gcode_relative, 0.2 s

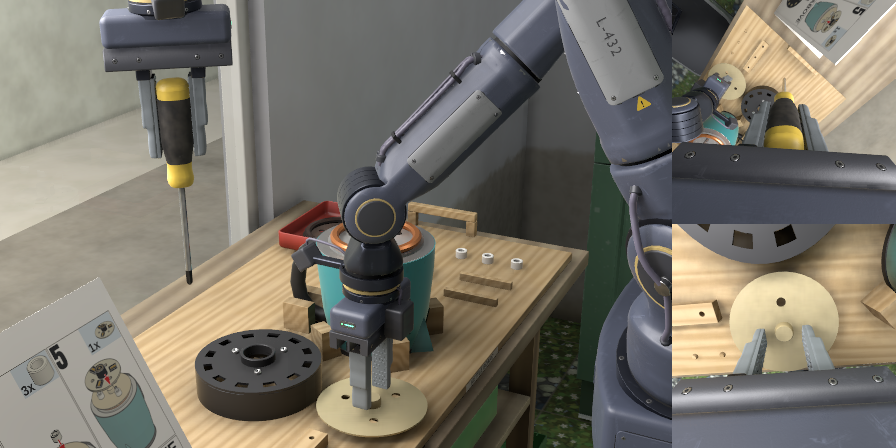R 411 156 48, 0 0 -100, 0 -100 0, 39. L 519 336 378, -1 0 -100, 82 57 -1, 29. Base. Camera -36 1041 652, 45 -81 -38, -88 -48 -2

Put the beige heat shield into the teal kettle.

T1 G91 G1 X0.2 Y0.2 Z-5.9
T2 G91 G1 X0.0 Y0.0 Z0.0 A0.0 B0.0 C0.0 S0.2
